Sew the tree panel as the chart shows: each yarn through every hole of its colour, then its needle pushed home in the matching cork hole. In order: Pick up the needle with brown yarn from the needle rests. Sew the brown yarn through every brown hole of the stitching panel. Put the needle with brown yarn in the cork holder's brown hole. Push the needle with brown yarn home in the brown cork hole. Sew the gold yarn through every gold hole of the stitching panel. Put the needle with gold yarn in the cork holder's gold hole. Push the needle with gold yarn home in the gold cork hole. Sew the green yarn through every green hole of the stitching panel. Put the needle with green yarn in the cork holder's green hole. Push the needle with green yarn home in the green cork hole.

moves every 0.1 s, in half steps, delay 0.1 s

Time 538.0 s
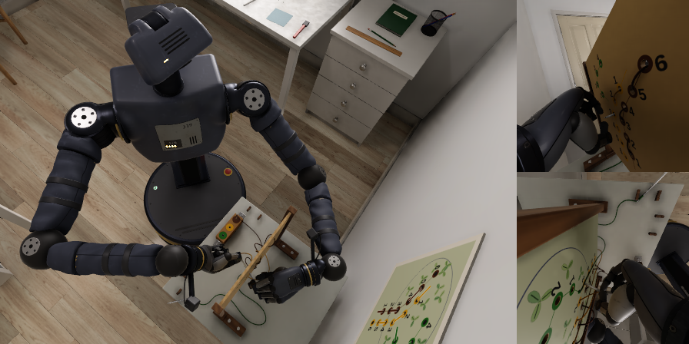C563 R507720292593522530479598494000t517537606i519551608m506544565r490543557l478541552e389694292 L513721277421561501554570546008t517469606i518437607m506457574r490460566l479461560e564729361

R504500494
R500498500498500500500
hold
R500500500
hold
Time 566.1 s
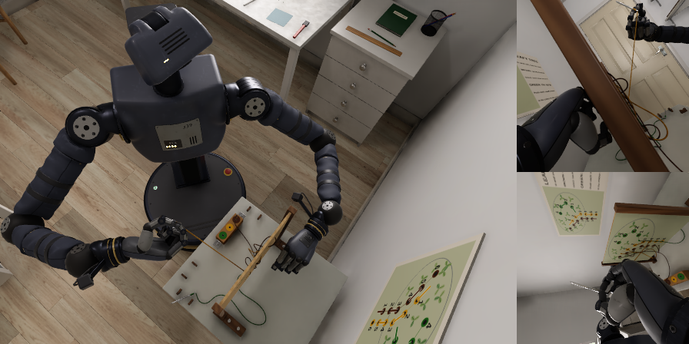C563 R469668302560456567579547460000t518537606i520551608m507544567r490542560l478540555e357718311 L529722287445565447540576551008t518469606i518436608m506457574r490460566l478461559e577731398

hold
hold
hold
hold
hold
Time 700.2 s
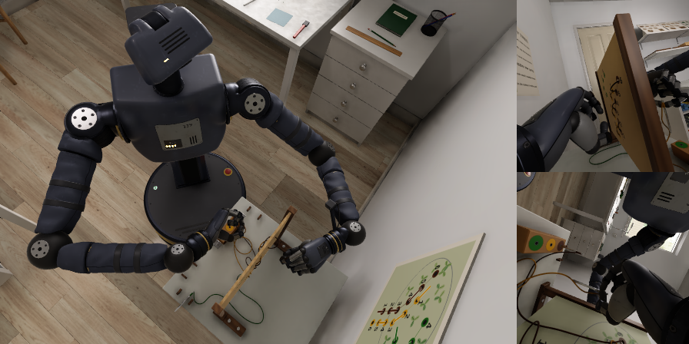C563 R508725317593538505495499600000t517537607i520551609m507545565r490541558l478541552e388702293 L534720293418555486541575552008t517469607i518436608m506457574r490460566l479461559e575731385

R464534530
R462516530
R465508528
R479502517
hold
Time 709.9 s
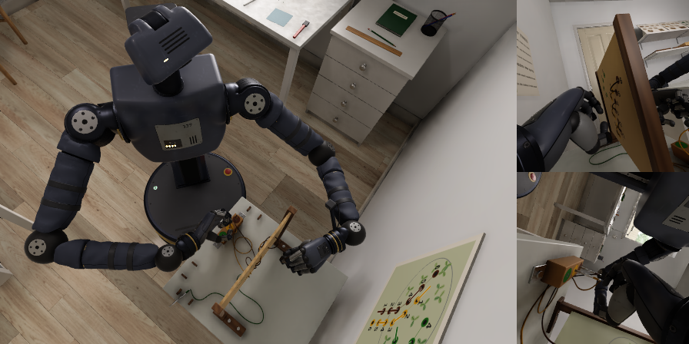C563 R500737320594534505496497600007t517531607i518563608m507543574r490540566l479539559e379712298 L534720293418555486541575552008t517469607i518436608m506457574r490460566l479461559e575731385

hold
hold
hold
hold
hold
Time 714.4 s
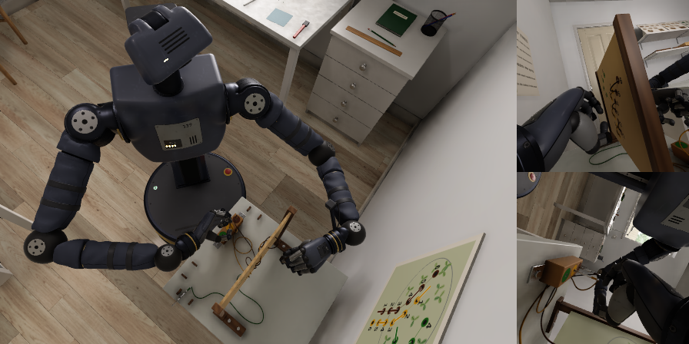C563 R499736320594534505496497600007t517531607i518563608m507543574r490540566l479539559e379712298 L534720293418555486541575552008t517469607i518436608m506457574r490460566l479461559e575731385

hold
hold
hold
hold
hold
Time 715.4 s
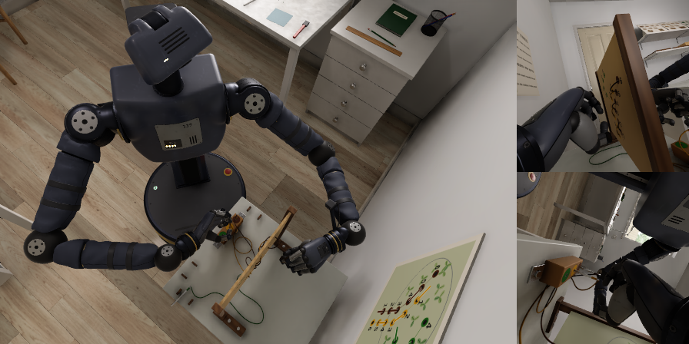C563 R499736320594534505496497600007t517531607i518563608m507543574r490540566l479539559e379712298 L534720293418555486541575552008t517469607i518436608m506457574r490460566l479461559e575731385

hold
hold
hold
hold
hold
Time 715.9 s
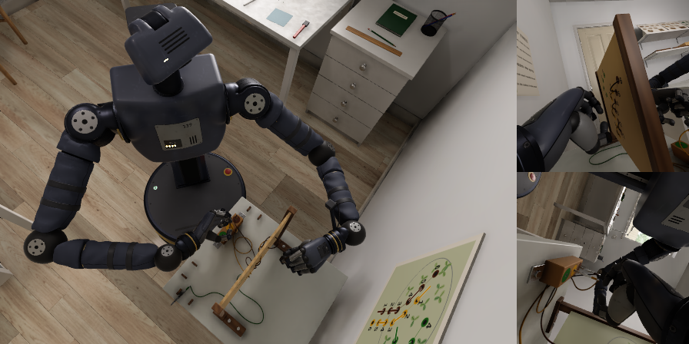C563 R499736320594534505496497600007t517531607i518563608m507543574r490540566l479539559e379712298 L534720293418555486541575552008t517469607i518436608m506457574r490460566l479461559e575731385

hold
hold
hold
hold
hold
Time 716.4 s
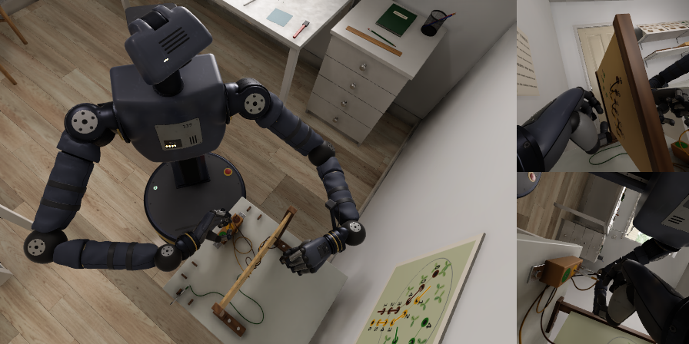C563 R499736320594534505496497600007t517531607i518563608m507543574r490540566l479539559e379712298 L534720293418555486541575552008t517469607i518436608m506457574r490460566l479461559e575731385

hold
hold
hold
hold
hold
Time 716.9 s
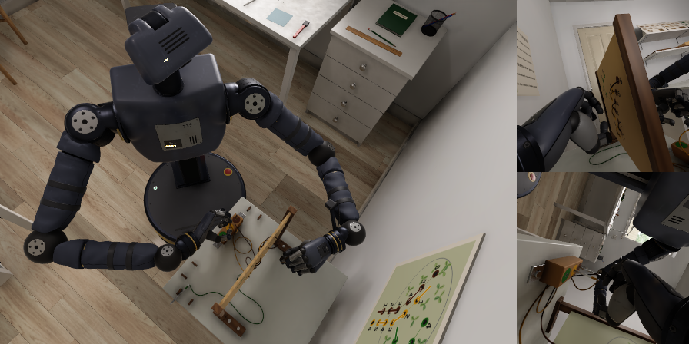C563 R499736320594534505496497600007t517531607i518563608m507543574r490540566l479539559e379712298 L534720293418555486541575552008t517469607i518436608m506457574r490460566l479461559e575731385

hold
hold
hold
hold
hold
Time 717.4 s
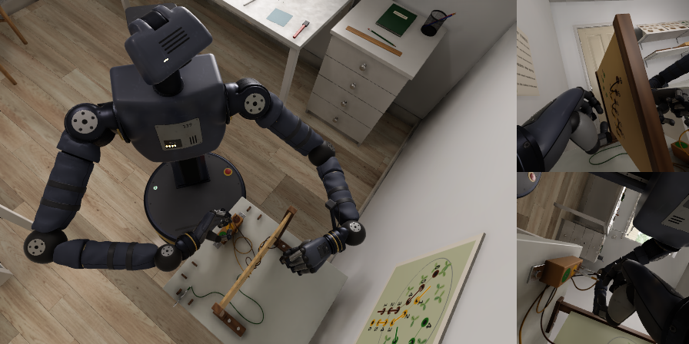C563 R499736320594534505496497600007t517531607i518563608m507543574r490540566l479539559e379712298 L534720293418555486541575552008t517469607i518436608m506457574r490460566l479461559e575731385

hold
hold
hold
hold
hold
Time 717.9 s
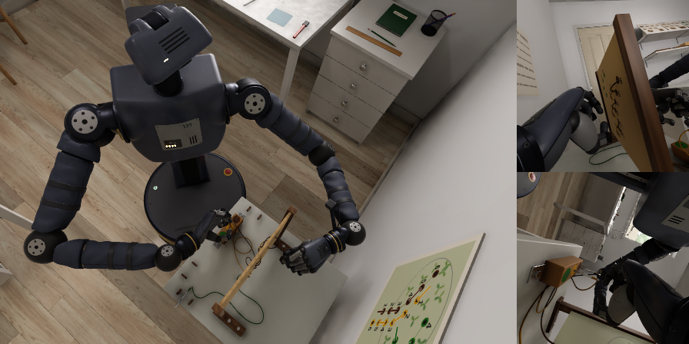C563 R499736320594534505496497600007t517531607i518563608m507543574r490540566l479539559e379712298 L534720293418555486541575552008t517469607i518436608m506457574r490460566l479461559e575731385

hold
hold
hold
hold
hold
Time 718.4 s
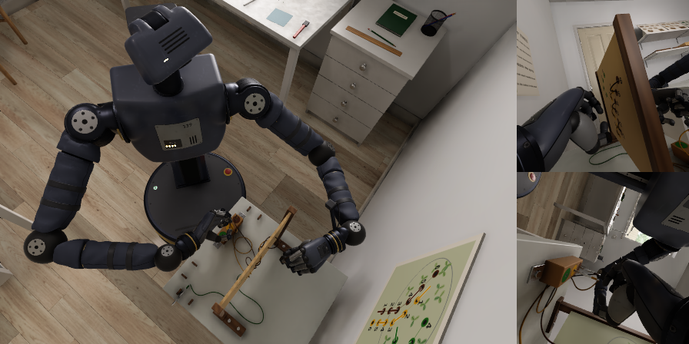C563 R499736320594534505496497600007t517531607i518563608m507543574r490540566l479539559e379712298 L534720293418555486541575552008t517469607i518436608m506457574r490460566l479461559e575731385

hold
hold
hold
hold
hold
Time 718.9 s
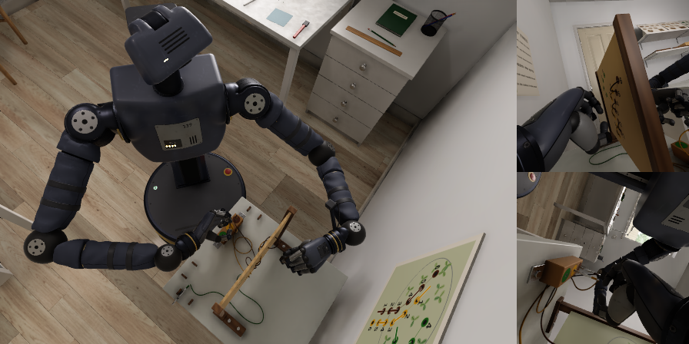C563 R499736320594534505496497600007t517531607i518563608m507543574r490540566l479539559e379712298 L534720293418555486541575552008t517469607i518436608m506457574r490460566l479461559e575731385

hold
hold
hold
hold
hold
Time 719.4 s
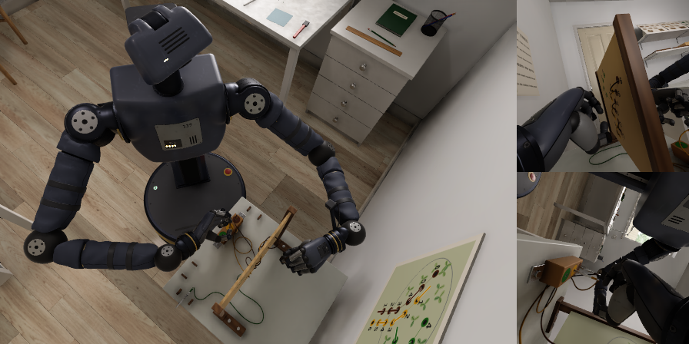C563 R499736320594534505496497600007t517531607i518563608m507543574r490540566l479539559e379712298 L534720293418555486541575552008t517469607i518436608m506457574r490460566l479461559e575731385

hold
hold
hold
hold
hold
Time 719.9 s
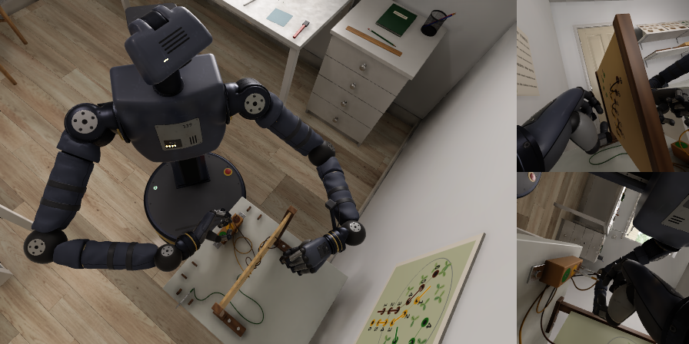C563 R499736320594534505496497600007t517531607i518563608m507543574r490540566l479539559e379712298 L534720293418555486541575552008t517469607i518436608m506457574r490460566l479461559e575731385

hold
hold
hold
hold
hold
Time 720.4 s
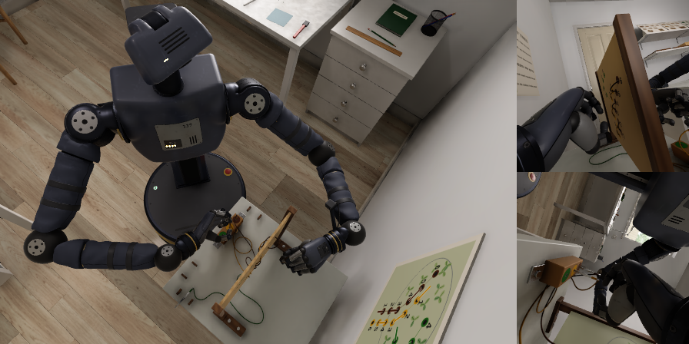C563 R499736320594534505496497600007t517531607i518563608m507543574r490540566l479539559e379712298 L534720293418555486541575552008t517469607i518436608m506457574r490460566l479461559e575731385

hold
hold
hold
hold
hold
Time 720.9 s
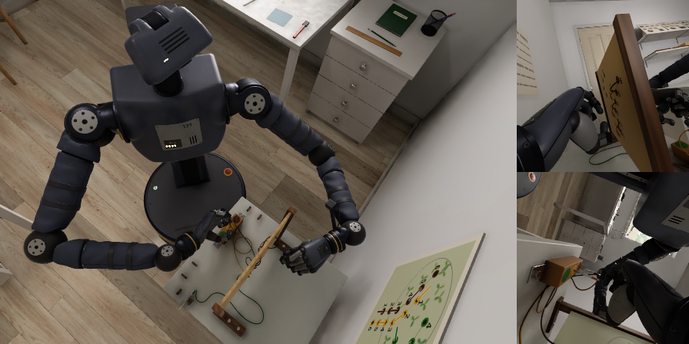C563 R499736320594534505496497600007t517531607i518563608m507543574r490540566l479539559e379712298 L534720293418555486541575552008t517469607i518436608m506457574r490460566l479461559e575731385

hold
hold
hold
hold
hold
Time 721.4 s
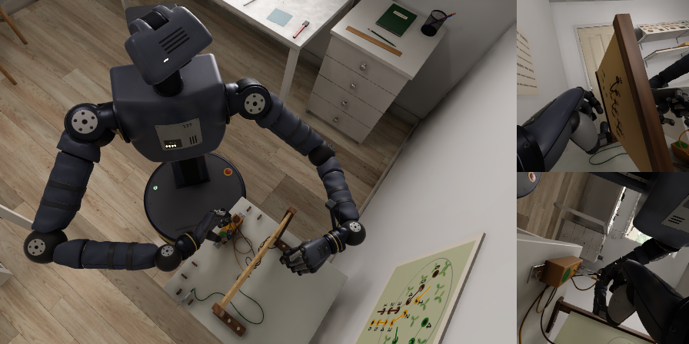C563 R499736320594534505496497600007t517531607i518563608m507543574r490540566l479539559e379712298 L534720293418555486541575552008t517469607i518436608m506457574r490460566l479461559e575731385

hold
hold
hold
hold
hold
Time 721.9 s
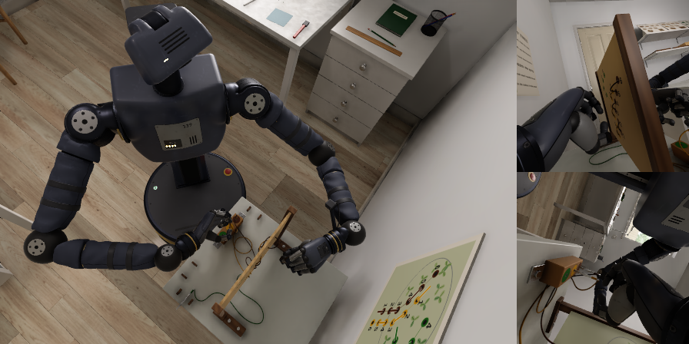C563 R499736320594534505496497600007t517531607i518563608m507543574r490540566l479539559e379712298 L534720293418555486541575552008t517469607i518436608m506457574r490460566l479461559e575731385

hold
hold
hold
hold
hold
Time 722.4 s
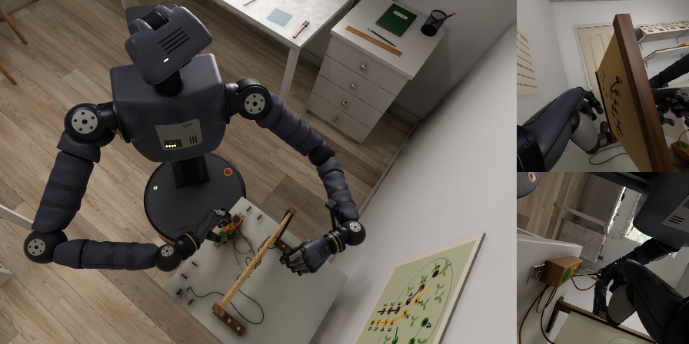C563 R499736320594534505496497600007t517531607i518563608m507543574r490540566l479539559e379712298 L534720293418555486541575552008t517469607i518436608m506457574r490460566l479461559e575731385

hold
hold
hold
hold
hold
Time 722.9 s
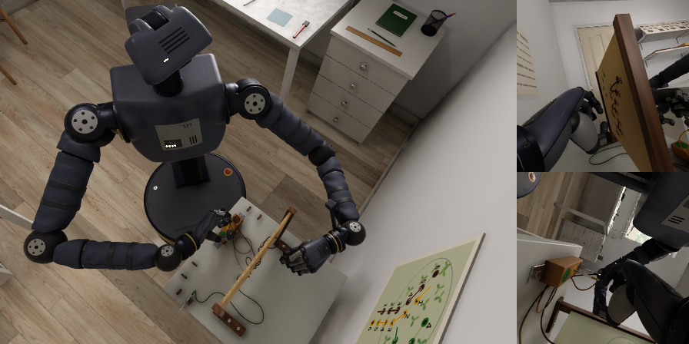C563 R499736320594534505496497600007t517531607i518563608m507543574r490540566l479539559e379712298 L534720293418555486541575552008t517469607i518436608m506457574r490460566l479461559e575731385

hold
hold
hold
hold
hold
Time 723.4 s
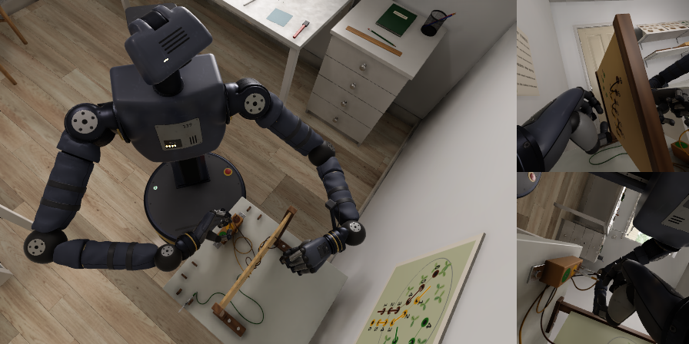C563 R499736320594534505496497600007t517531607i518563608m507543574r490540566l479539559e379712298 L534720293418555486541575552008t517469607i518436608m506457574r490460566l479461559e575731385

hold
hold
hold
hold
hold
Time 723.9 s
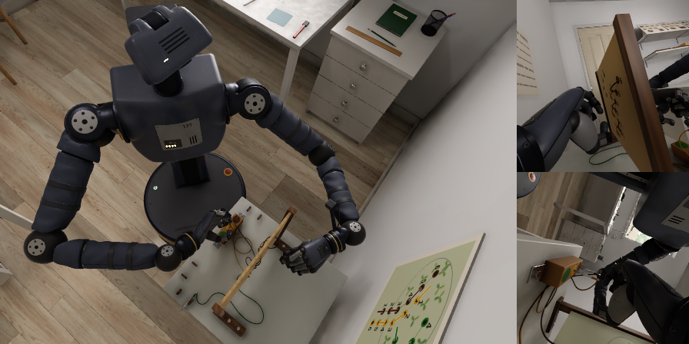C563 R499736320594534505496497600007t517531607i518563608m507543574r490540566l479539559e379712298 L534720293418555486541575552008t517469607i518436608m506457574r490460566l479461559e575731385

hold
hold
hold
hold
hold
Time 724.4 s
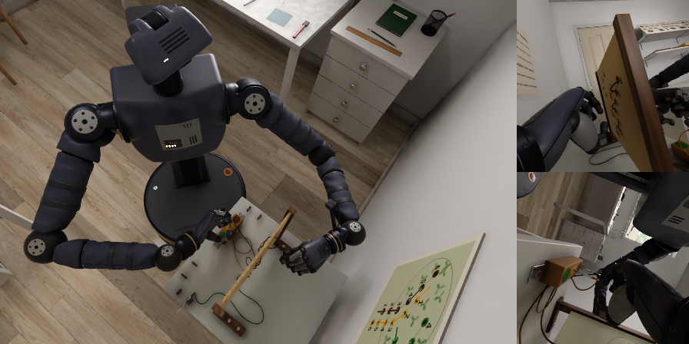C563 R499736320594534505496497600007t517531607i518563608m507543574r490540566l479539559e379712298 L534720293418555486541575552008t517469607i518436608m506457574r490460566l479461559e575731385

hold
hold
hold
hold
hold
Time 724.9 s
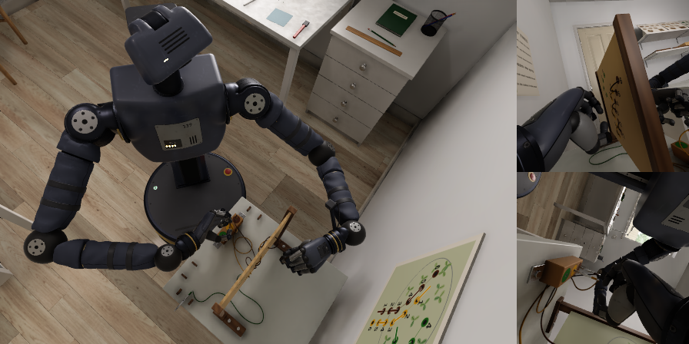C563 R499736320594534505496497600007t517531607i518563608m507543574r490540566l479539559e379712298 L534720293418555486541575552008t517469607i518436608m506457574r490460566l479461559e575731385

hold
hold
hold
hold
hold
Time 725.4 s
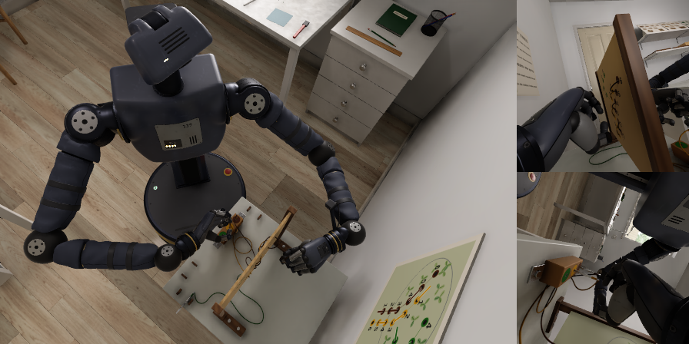C563 R499736320594534505496497600007t517531607i518563608m507543574r490540566l479539559e379712298 L534720293418555486541575552008t517469607i518436608m506457574r490460566l479461559e575731385

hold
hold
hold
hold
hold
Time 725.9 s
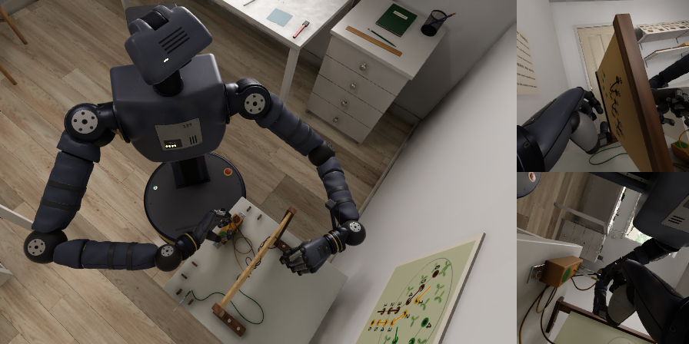C563 R499736320594534505496497600007t517531607i518563608m507543574r490540566l479539559e379712298 L534720293418555486541575552008t517469607i518436608m506457574r490460566l479461559e575731385

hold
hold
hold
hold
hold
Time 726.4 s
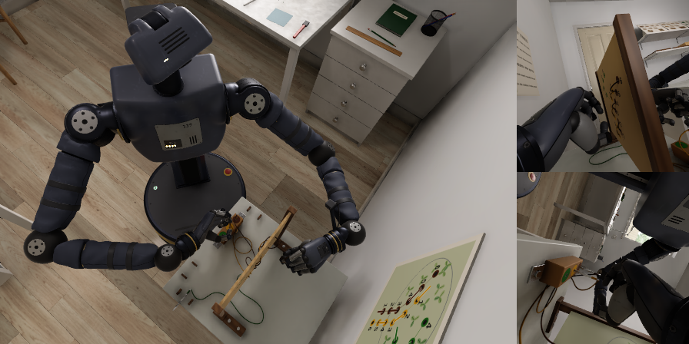C563 R499736320594534505496497600007t517531607i518563608m507543574r490540566l479539559e379712298 L534720293418555486541575552008t517469607i518436608m506457574r490460566l479461559e575731385

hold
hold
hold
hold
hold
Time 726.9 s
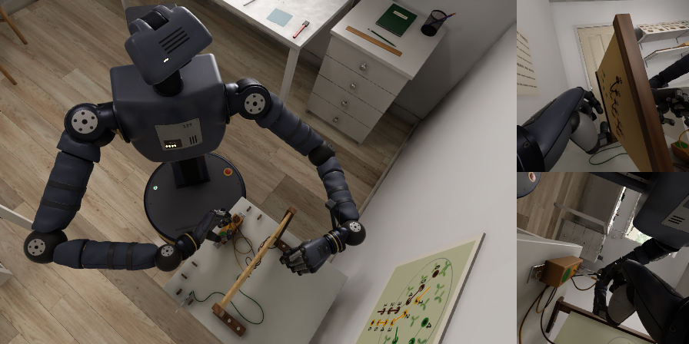C563 R499736320594534505496497600007t517531607i518563608m507543574r490540566l479539559e379712298 L534720293418555486541575552008t517469607i518436608m506457574r490460566l479461559e575731385

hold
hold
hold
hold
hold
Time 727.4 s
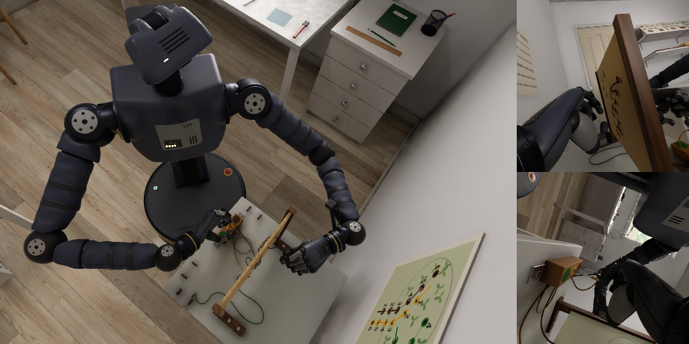C563 R499736320594534505496497600007t517531607i518563608m507543574r490540566l479539559e379712298 L534720293418555486541575552008t517469607i518436608m506457574r490460566l479461559e575731385

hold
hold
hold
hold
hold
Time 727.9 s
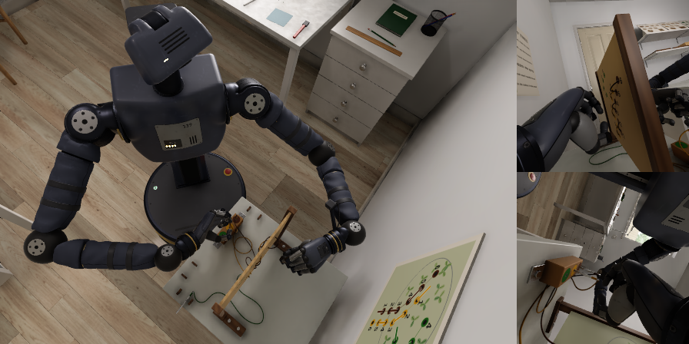C563 R499736320594534505496497600007t517531607i518563608m507543574r490540566l479539559e379712298 L534720293418555486541575552008t517469607i518436608m506457574r490460566l479461559e575731385

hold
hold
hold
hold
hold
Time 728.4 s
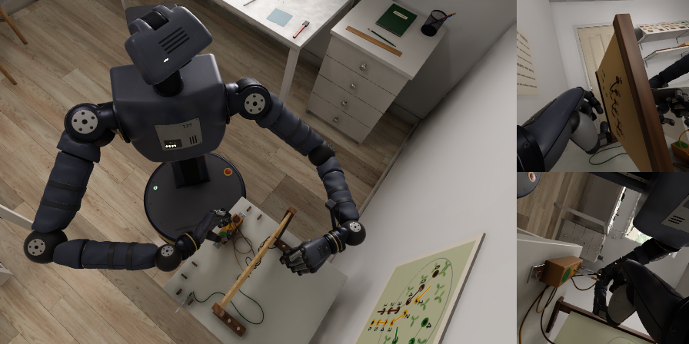C563 R499736320594534505496497600007t517531607i518563608m507543574r490540566l479539559e379712298 L534720293418555486541575552008t517469607i518436608m506457574r490460566l479461559e575731385

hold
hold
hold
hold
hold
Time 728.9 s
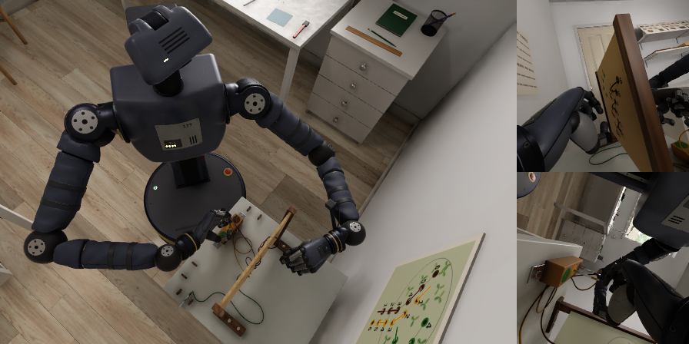C563 R499736320594534505496497600007t517531607i518563608m507543574r490540566l479539559e379712298 L534720293418555486541575552008t517469607i518436608m506457574r490460566l479461559e575731385

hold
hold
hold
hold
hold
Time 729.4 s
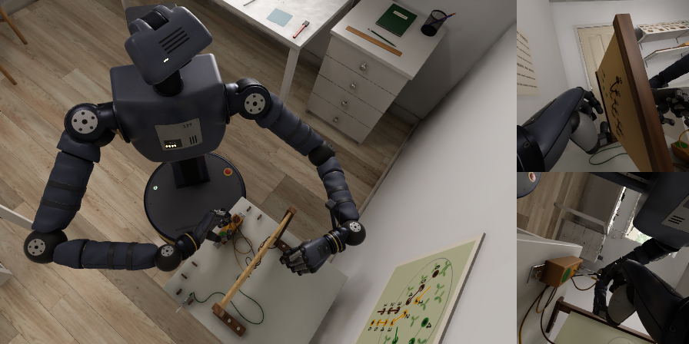C563 R499736320594534505496497600007t517531607i518563608m507543574r490540566l479539559e379712298 L534720293418555486541575552008t517469607i518436608m506457574r490460566l479461559e575731385

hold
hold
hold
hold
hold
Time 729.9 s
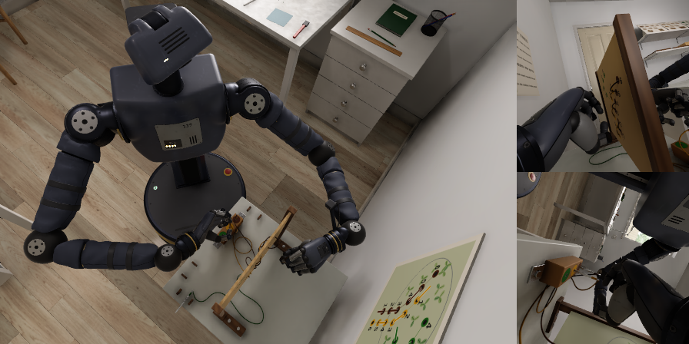C563 R499736320594534505496497600007t517531607i518563608m507543574r490540566l479539559e379712298 L534720293418555486541575552008t517469607i518436608m506457574r490460566l479461559e575731385

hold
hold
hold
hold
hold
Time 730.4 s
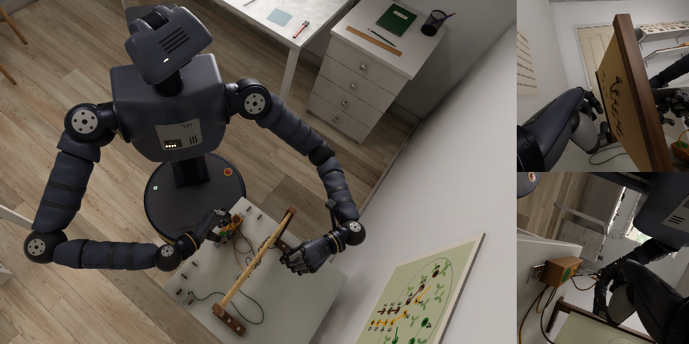C563 R499736320594534505496497600007t517531607i518563608m507543574r490540566l479539559e379712298 L534720293418555486541575552008t517469607i518436608m506457574r490460566l479461559e575731385

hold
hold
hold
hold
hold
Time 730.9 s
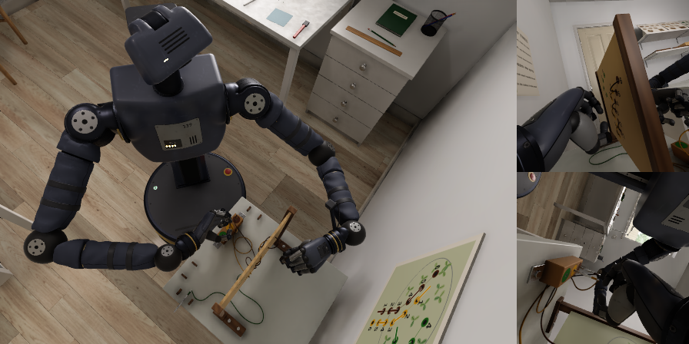C563 R499736320594534505496497600007t517531607i518563608m507543574r490540566l479539559e379712298 L534720293418555486541575552008t517469607i518436608m506457574r490460566l479461559e575731385

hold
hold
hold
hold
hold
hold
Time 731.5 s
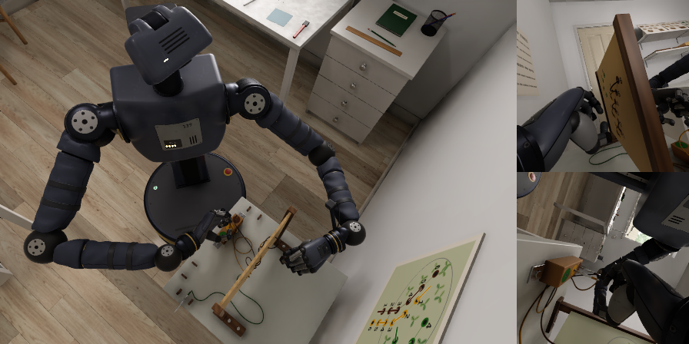C563 R499736320594534505496497600007t517531607i518563608m507543574r490540566l479539559e379712298 L534720293418555486541575552008t517469607i518436608m506457574r490460566l479461559e575731385

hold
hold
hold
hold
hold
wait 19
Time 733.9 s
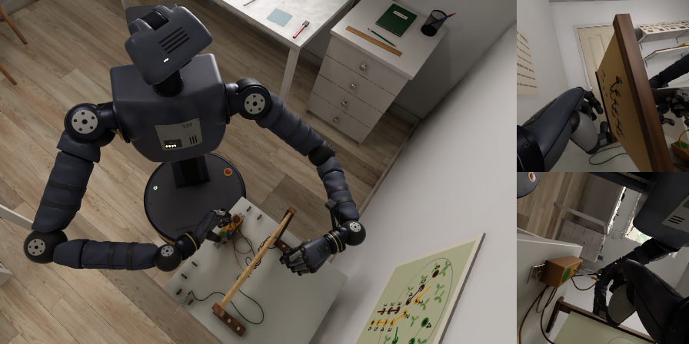C563 R499736320594534505496497600007t517531607i518563608m507543574r490540566l479539559e379712298 L534720293418555486541575552008t517469607i518436608m506457574r490460566l479461559e575731385

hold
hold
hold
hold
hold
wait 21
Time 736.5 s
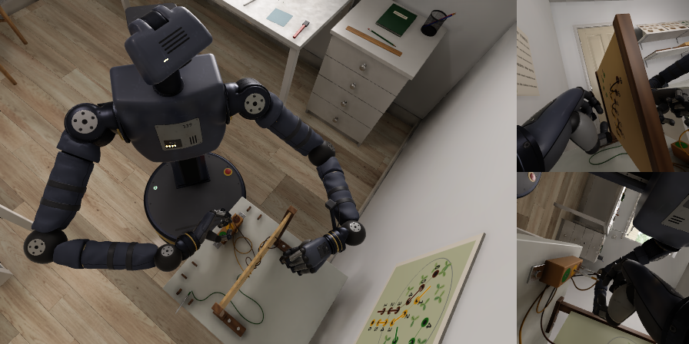C563 R499736320594534505496497600007t517531607i518563608m507543574r490540566l479539559e379712298 L534720293418555486541575552008t517469607i518436608m506457574r490460566l479461559e575731385

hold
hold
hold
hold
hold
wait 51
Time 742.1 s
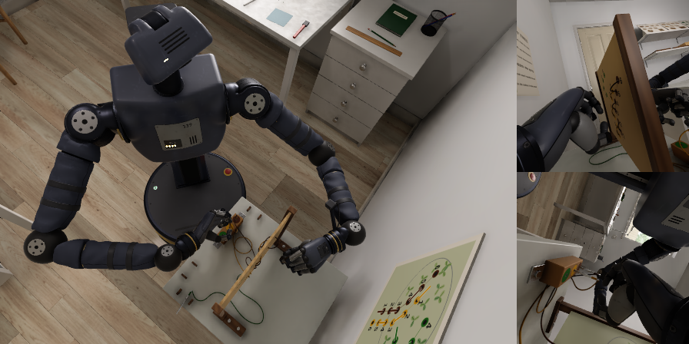C563 R499736320594534505496497600007t517531607i518563608m507543574r490540566l479539559e379712298 L534720293418555486541575552008t517469607i518436608m506457574r490460566l479461559e575731385

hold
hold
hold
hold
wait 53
R490478501t500495500i499504499
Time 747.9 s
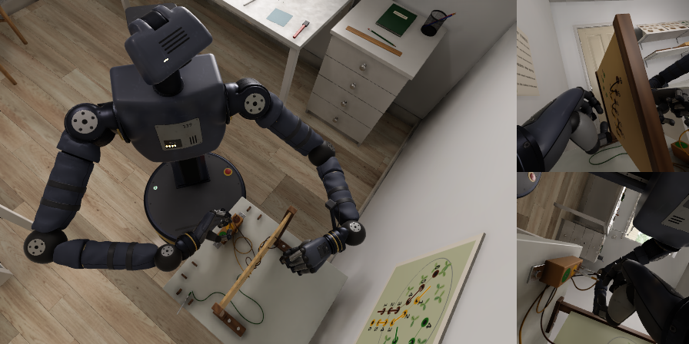C563 R499736320594534505496497600007t517531607i518563608m507543574r490540566l479539559e379712298 L534720293418555486541575552008t517469607i518436608m506457574r490460566l479461559e575731385

R480460499498498502500
R482464497486494509500
R490484495475488517500t500499500
R500496494467484524500e533424474
R501502490463484526500
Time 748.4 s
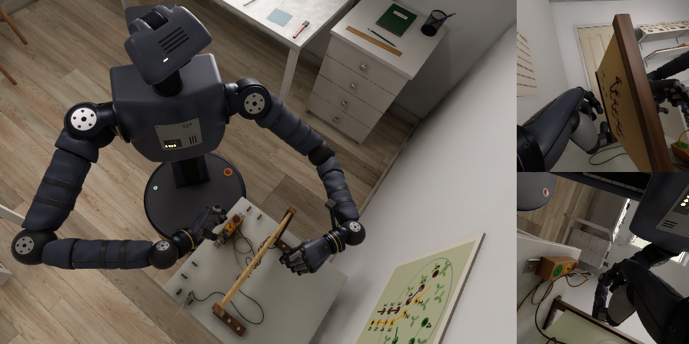C563 R496730319590543505490509599014t517526607i517567607m507543574r490540566l479539559e378702295 L533720293418555486541575552008t517469607i518436608m506457574r490460566l479461559e574731385

R497502486463482528500
R493504484464482530500
R489508483464484532500
R485510479466484532500
R481510473468482532500
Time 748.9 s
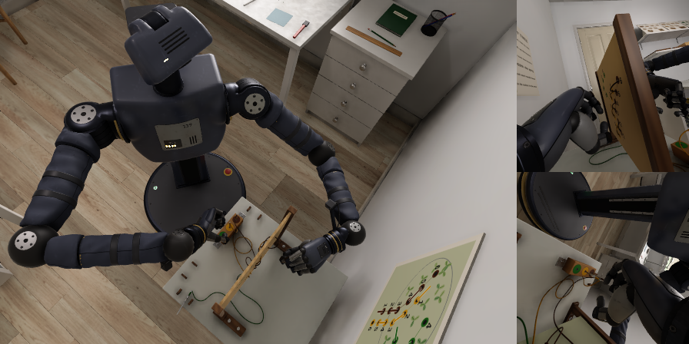C563 R494733315575566500468536588014t517526607i517567607m507543574r490540566l479539559e389683291 L534720293418555486541575552008t517469607i518436608m506457574r490460566l479461559e574731385

R476512469468482534500e546440504
R472516465468482534500e544446506
R468518462468482536500e542452508
R464520458472482536500
R462522454472480538500
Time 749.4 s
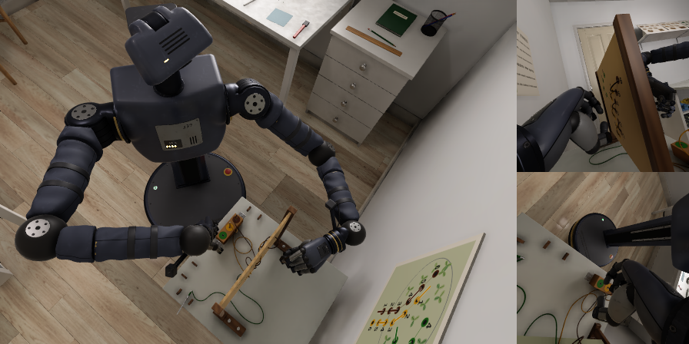C563 R486738305552584489442545567014t517526607i517567607m507543574r490540566l479539559e401668292 L534720293418555486541575552008t517469607i518436608m506457574r490460566l479461559e575731385

R457526450474478537500
R455528446476478537500
R455528442480476537500
R455530440482474537500
R459532440486470537500
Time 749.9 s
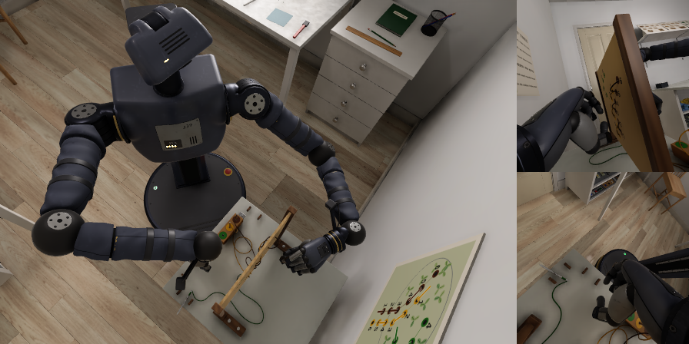C563 R473745290526594477416533543014t517526607i517567607m507543574r490540566l479539559e411664294 L534720293418555486541575552008t517469607i518436608m506457574r490460566l479461559e575731385

R467532442490466537500
R479528449496464534500
R492524458501464528500
R499514476503478516500
R500506492500492506500
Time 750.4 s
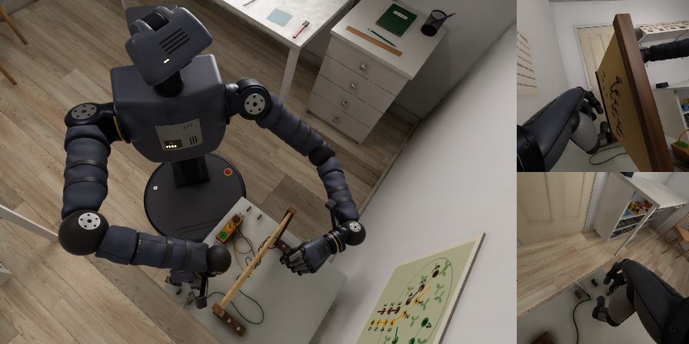C563 R466752276505597477401508513014t517526607i517567607m507544574r490540566l479539559e421667295 L534720293418555486541575552008t517469607i518436608m506457574r490460566l479461559e575731385

hold
hold
hold
hold
hold
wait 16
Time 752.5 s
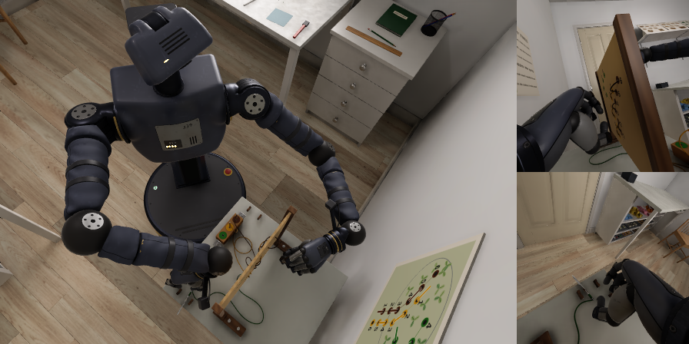C563 R466753276504597477401507512014t517526607i517567607m507543574r490540566l479539559e422668295 L534720293418555486541575552008t517469607i518436608m506457574r490460566l479461559e575731385

hold
hold
hold
hold
hold
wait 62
